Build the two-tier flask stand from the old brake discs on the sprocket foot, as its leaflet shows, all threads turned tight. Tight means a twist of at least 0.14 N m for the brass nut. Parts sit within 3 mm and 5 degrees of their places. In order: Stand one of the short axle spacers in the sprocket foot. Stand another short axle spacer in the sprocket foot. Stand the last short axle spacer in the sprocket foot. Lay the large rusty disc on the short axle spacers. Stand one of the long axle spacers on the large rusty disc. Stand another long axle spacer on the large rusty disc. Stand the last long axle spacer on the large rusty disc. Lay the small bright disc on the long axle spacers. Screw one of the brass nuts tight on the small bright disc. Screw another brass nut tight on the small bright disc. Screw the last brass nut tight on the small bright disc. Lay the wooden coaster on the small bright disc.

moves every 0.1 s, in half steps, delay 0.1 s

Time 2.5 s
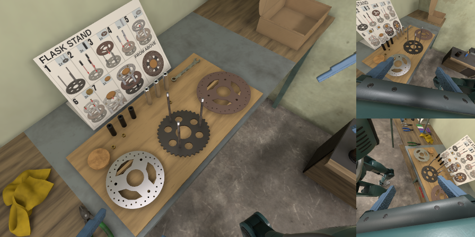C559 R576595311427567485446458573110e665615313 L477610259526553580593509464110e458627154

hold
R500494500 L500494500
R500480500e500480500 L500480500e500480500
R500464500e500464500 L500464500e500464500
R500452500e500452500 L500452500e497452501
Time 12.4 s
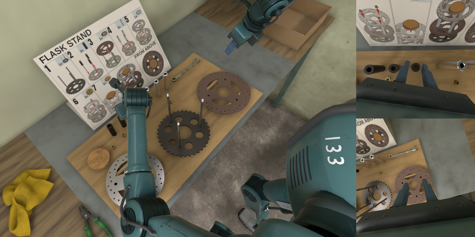C559 R542631395476593527574500567036e620541384 L451666360471586543582500557033e480626263

hold
hold
hold
hold
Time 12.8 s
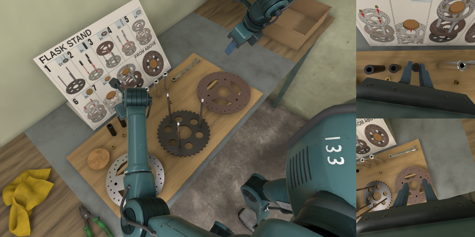C559 R542631395476593527574500567036e620541384 L451666360471586543582500557019e480626263

hold
L500492500
L500466500
L503442500500504500500
L516434499500518500500e489486497
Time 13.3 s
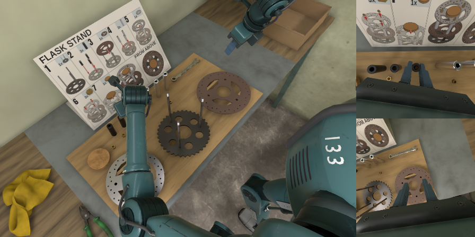C559 R542631395476593527574500567036e620541384 L452660360471586543583500556018e478624263

L528442499500530500500e488490490
L534452496500536500500
L534458496500538500500
L533458495500538497500
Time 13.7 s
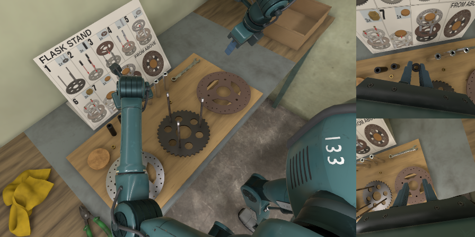C559 R542631395476593527574500567036e620541384 L458649359482586548594500534018e475622261

L533458495500538497500
L531458496500538500500
L531458496500538500500
L531456496500538500500
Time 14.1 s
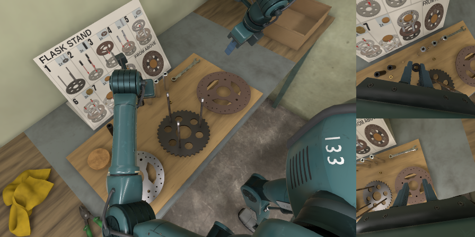C559 R542631395476593527574500567036e620541384 L465640358496586551600500507018e472619260

L530456494501538499500
L530456494501538499500
L529456493500538500500
L530456494500538500500
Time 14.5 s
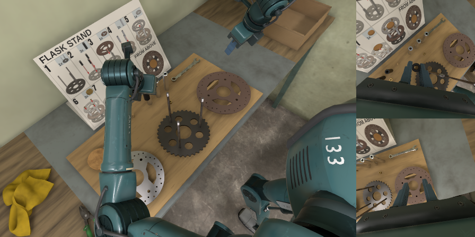C559 R542631395476593527574500567036e620541384 L471631357510586551598500480018e470614260

L531456493499538499500
L533458492499538499500
L536458492500538500500
L540462491501538499500
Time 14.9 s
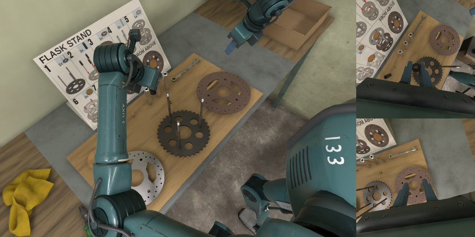C559 R542631395476593527574500567036e620541384 L478623355524586545589500453018e469609264

L544470489501534499500
L544486489500524500500
L537496490500512500500
L522500494
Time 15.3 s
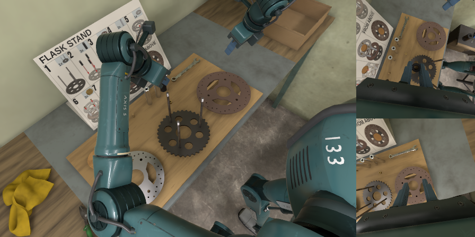C559 R542631395476593527574500567036e620541384 L487619353532586541579500438018e470608265

L507500496500502500500
hold
L500500500
hold
L500504500
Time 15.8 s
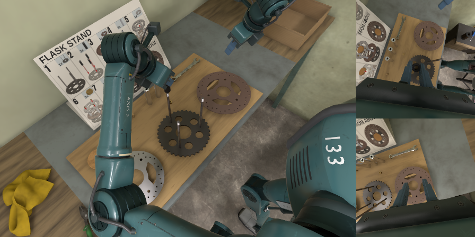C559 R542631395476593527574500567036e620541384 L488619353532586540578500437018e470608265

L500508500e506510500
L500510500
L501508499
L500508500
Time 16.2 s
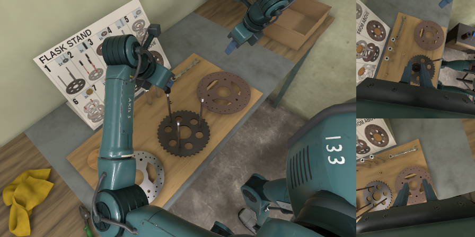C559 R542631395476593527574500567036e619541384 L488621353532586540578500438018e470610265

L500508500
L500510500
L499508499
hold
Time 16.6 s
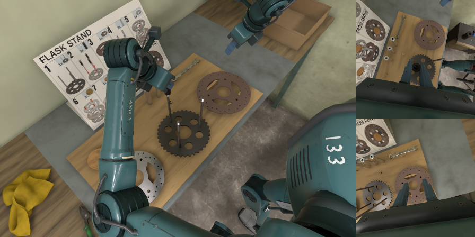C559 R542631395476593527574500567036e619541384 L488623353532586540578500438018e471611264

L500500500
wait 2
L501524499
L501550499
L500570500
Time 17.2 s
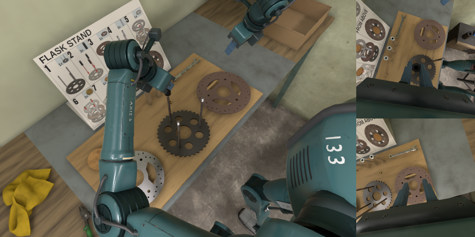C559 R542631395476593527574500567036e619541384 L488626353531586541578501438019e471613263

L500580500
L501584499
L501584499
L501582499
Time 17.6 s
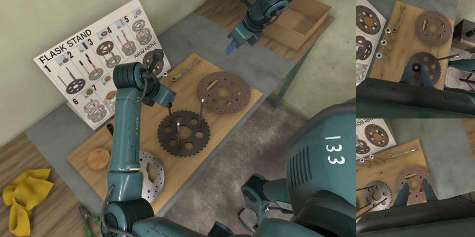C559 R542631395476593527574500567036e619541384 L488643353532586540578500438018e473620259

L503582497
L503574497e519532491
L503566497
L503546497
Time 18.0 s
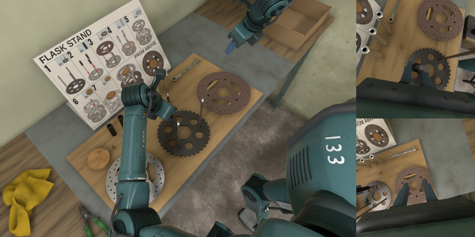C559 R542631395476593527574500567036e619541384 L488659353532586541578501438018e477627257

L503530497
L503514497
hold
hold
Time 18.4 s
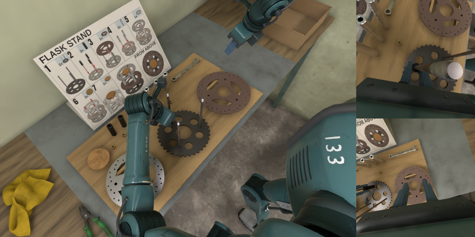C559 R542631395476593527574500567036e620541384 L488665353532586541578501438018e478628257

L500498500500500500500
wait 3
L500498500500500500514
hold
hold
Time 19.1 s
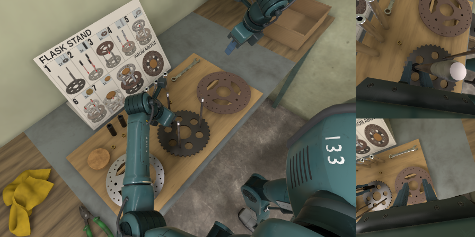C559 R542631395476593527574500567036e620541384 L488665353532586541578501438028e478628257

L500500500
hold
L495482491
L490456483
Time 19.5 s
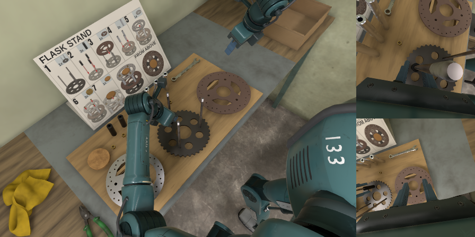C559 R542631395476593527574500567036e620541384 L488663352532586541578500438032e477627256

L483428478
L478410476
L480398481
L485396487
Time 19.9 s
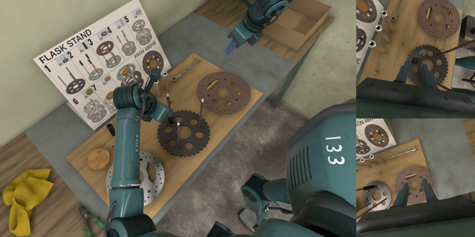C559 R542631395476593527574500567036e619541384 L484646348531586541578501438032e472621254

L483418494499492499500
L476448497499480499500
L469480501500470500500
L466500504500466500500
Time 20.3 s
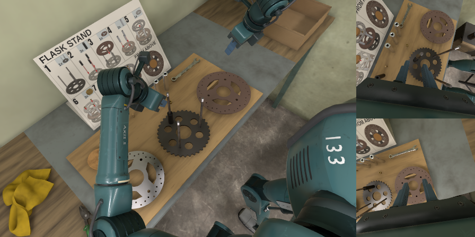C559 R542631395476593527574500567036e620541384 L479633347526586544586500448032e469616254

L466514504500464500500e505514490
L464516505500462500500
L464514505500462500500
L464514505499462501500
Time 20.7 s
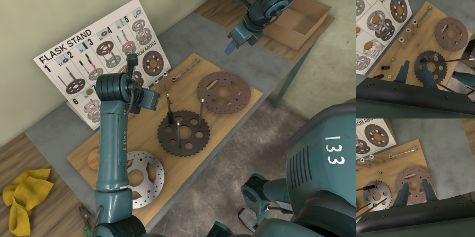C559 R542631395476593527574500567036e620541384 L472636348514586550596500473032e469618251

L466516504499462501500
L466516504500462500500
L464514503500464500500
L465514500500464500500
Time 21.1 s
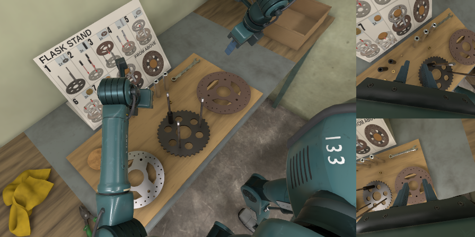C559 R542631395476593527574500567036e620541384 L464639349500586551600500500032e470619251

L466516501499462501500
L466516501499462501500
L467514503501462501500
L466516501501462501500
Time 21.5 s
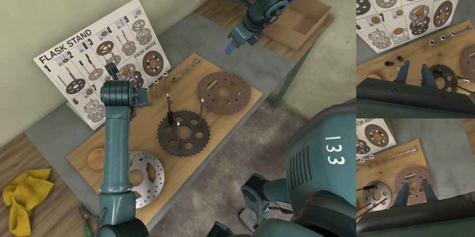C559 R542631395476593527574500567036e619541384 L457642349486586549596500527032e471621251

L466516501499464501500
L467518500499464501500
L467526500500464500500
L469536499500466500500
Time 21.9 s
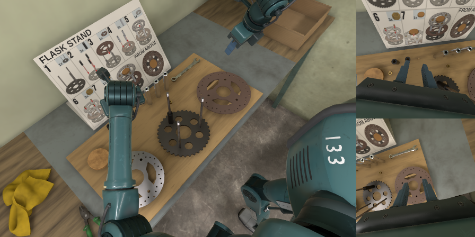C559 R542631395476593527574500567036e619541384 L450646349474586544586500551032e472622254

L470542500500478500500
L474540502
L482528501
hold
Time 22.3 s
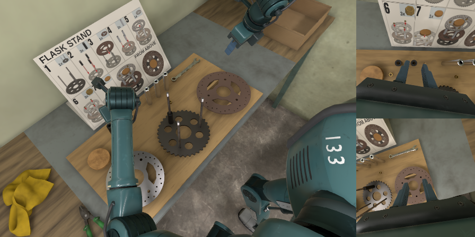C559 R542631395476593527574500567036e619541384 L445654349470586541580500560032e474624254

hold
hold
L498518504
L494536508
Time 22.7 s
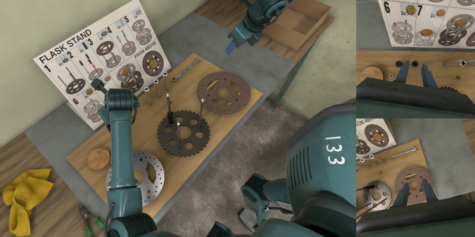C559 R542631395476593527574500567036e619541384 L444655349470586541580500559032e474624254

L495544510
L495540507
L498536504
L498528504
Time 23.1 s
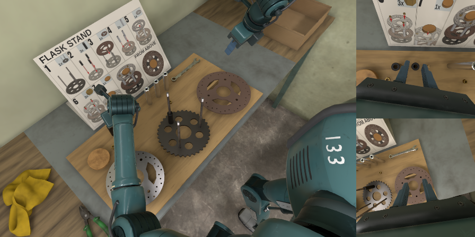C559 R542631395476593527574500567036e619541384 L443664351470586541580500559032e476626255

L500514503
L500504500
hold
hold
L500500500499500501468
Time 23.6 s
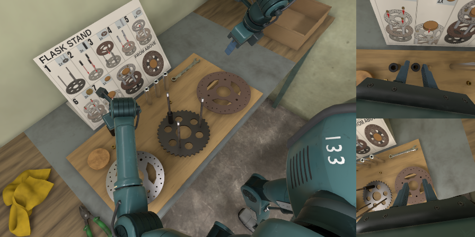C559 R542631395476593527574500567036e619541384 L443666351470586541580500559032e476626256

hold
L500500500500500500500
hold
hold
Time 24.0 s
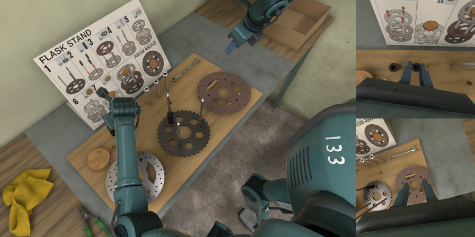C559 R542631395476593527574500567036e619541384 L443666351469586541580500559019e476626256

hold
L500496500
L500474500
L503446503
L518422502500506500500e490484504
L538412500500510500500
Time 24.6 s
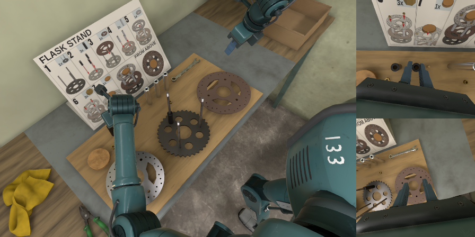C559 R542631395476593527574500567036e619541384 L444659351469586541581500559019e475624256

L552408498500514500500
L555408498500516500500
L561412499499516499500
L565414497500516500500
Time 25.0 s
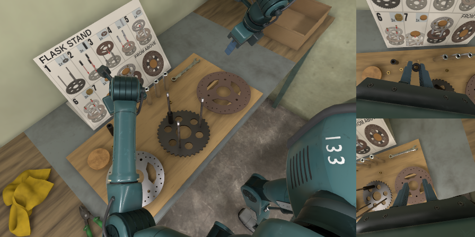C559 R542631395476593527574500567036e619541384 L455640351474586544586500551019e472620257

L574420498501516499500
L579426498501516499500
L587434497500516500500
L592440497500516500500e496468528
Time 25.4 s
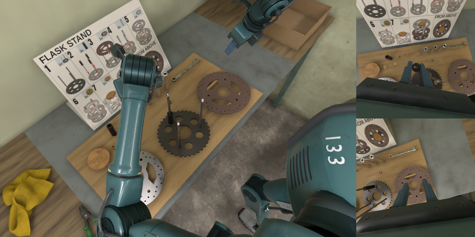C559 R542631395476593527574500567036e619541384 L470624350479586547591500540019e471615261

L596448496499516499500e489456524
L598454495499518499500e489450526
L601464495500518500500e492450526
L604476495500516500500e494452527
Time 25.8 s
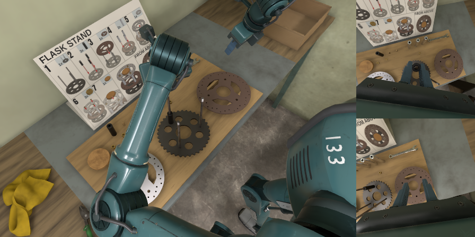C559 R542631395476593527574500567036e620541384 L490614349485586549596500529019e469606267

L598504495500514500500e502470523
L587532494499512499500e510502517
L565540495500508497500e515518513
L545532497
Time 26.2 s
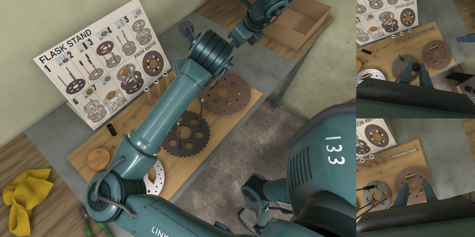C559 R542631395476593527574500567036e619541384 L509616348490586550598500520019e471604271

L523516498
hold
L500500500
hold
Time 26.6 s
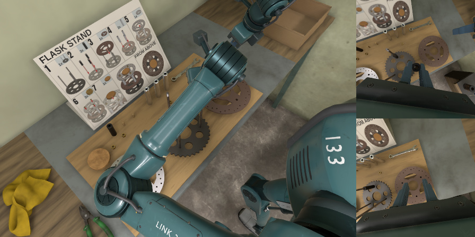C559 R542631395476593527574500567036e620541384 L514619348490586550598500519019e472605272

hold
L499502499
L500506497
L500510497499500499500
L500510497
L499510499
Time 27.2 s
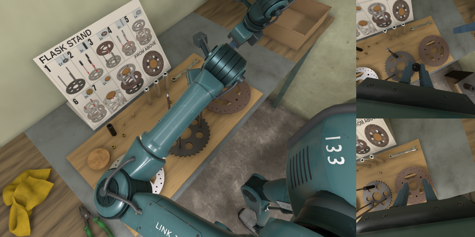C559 R542631395476593527574500567036e620541384 L514621347491586550598499519019e472606271

L500508500
L500508500
L500508500
hold
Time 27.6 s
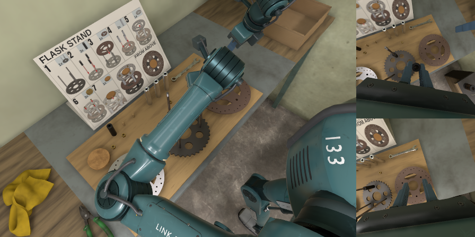C559 R542631395476593527574500567036e620541384 L514623347491586550598499519019e472607270

hold
hold
L499524499
L499550499
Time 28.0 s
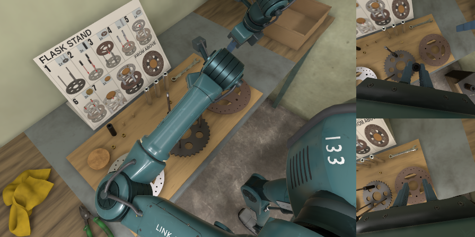C559 R542631395476593527574500567036e620541384 L514623347491586550598499519019e472608270

L501570499
L501578499
L501584499
L501584499
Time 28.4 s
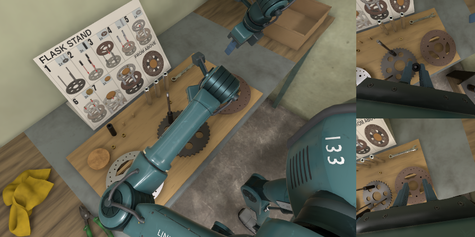C559 R542631395476593527574500567036e620541384 L513639347491586550598499520019e473616265

L501582499
L500582497
L500574497
L501564499
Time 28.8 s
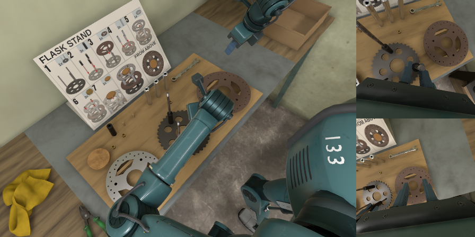C559 R542631395476593527574500567036e620541384 L513656347491586550598499520019e476623260

L501546499
L503530497
hold
L503504497
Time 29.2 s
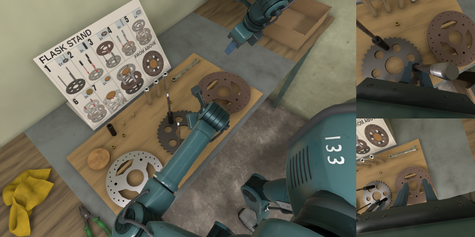C559 R542631395476593527574500567036e620541384 L513665347491586550598499520019e477626258

hold
hold
L500500500500500500500
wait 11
L500500500500500500513
hold
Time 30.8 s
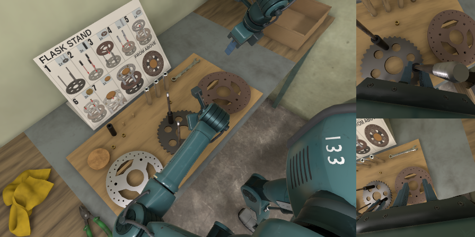C559 R542631395476593527574500567036e620541384 L513665347491586550598499520020e477626258

hold
hold
L500498500
L502478490499500499500
L504452480
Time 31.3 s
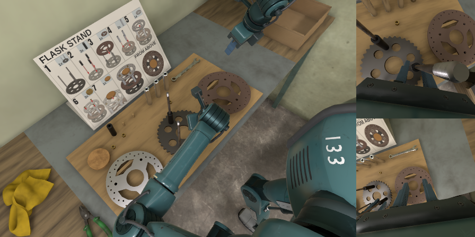C559 R542631395476593527574500567036e620541384 L513665347491586550598499520032e476625258

L504426472500500500500
L503412470
L501400477
L501396486
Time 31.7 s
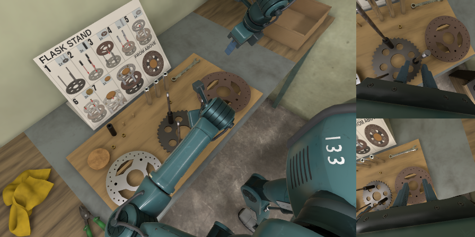C559 R542631395476593527574500567036e620541384 L514649341491586550598499520032e473619259

L493396490500496500500
L479404495500492500500
L445438499499488501500
L412478501499484501500
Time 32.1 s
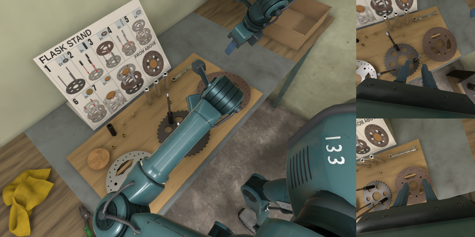C559 R542631395476593527574500567036e620541384 L511628339489586550597499523032e469611262

L392508500500482500500
L390520500500482500500
L392522500500482500500
L394522502500484503500
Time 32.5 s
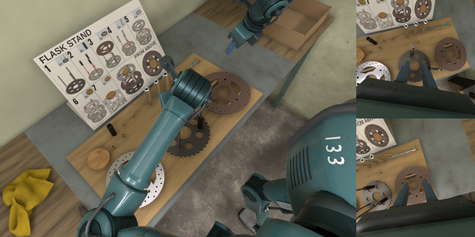C559 R542631395476593527574500567036e620541384 L490629339483586547594499535032e465610252

L394524502500484503500
L394524502501484501500
L395526501500484500500
L397532499500482500500
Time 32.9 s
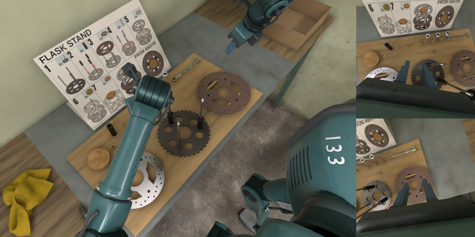C559 R542631395476593527574500567036e620541384 L467634340477586545589500546032e463609245

L402542500501482501500
L408552500501482501500
L419564500500486503500
L432570500499488501500
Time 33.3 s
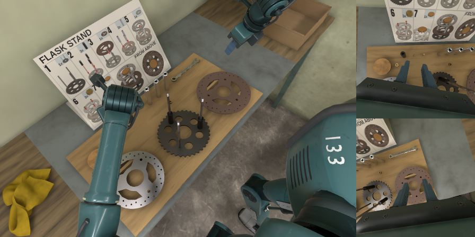C559 R542631395476593527574500567036e620541384 L447643340471586542582500557032e464611243

L448562499
L465546500
L482524501501500501500
hold
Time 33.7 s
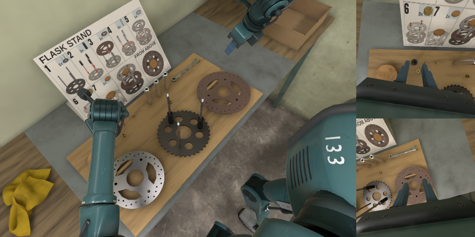C559 R542631395476593527574500567036e620541384 L437655340469586540580500560032e465614244

hold
hold
L498516507
L495532510
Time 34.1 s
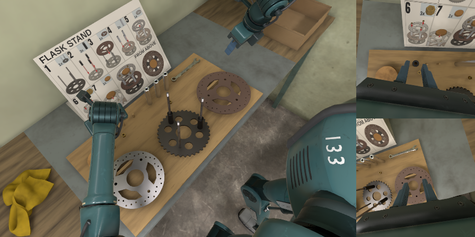C559 R542631395476593527574500567036e620541384 L436656340469586541580500560032e465614244

L495540513
L495538510
L497532506
L499526501
